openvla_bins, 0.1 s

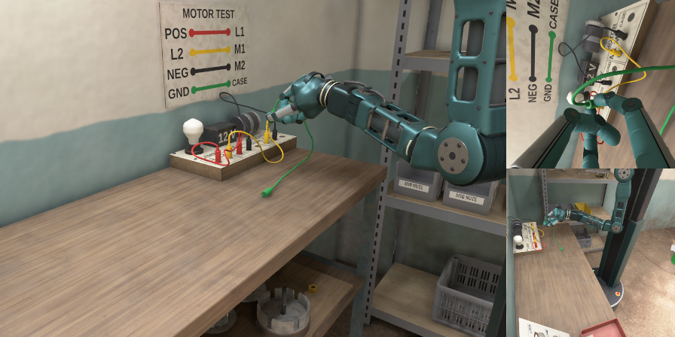R 49 -132 996, -68 25 69, 18 97 -17, 21, tips 0 30 106, 12 7 150, -11 6 149. Base. Camera 359, 1 -94 -34

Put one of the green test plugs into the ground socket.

129 127 136 131 123 115 11 128 128 128 128 128 128 128 128 128 128 128 128
